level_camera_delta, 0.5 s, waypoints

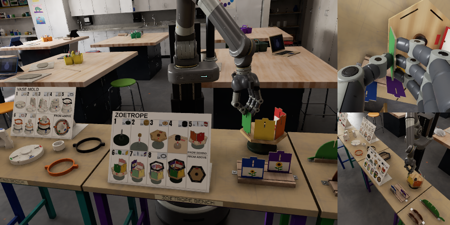R 318 459 1018, 13 99 2, 97 -13 20, 0, tips 0 -11 176, 30 10 178, 0 10 178, -30 10 178. Base. Camera 673, -3 40 91, 100 7 0

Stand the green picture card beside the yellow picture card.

R512508502500501500500t500514494i500493497m500491496r500493497 B500500500
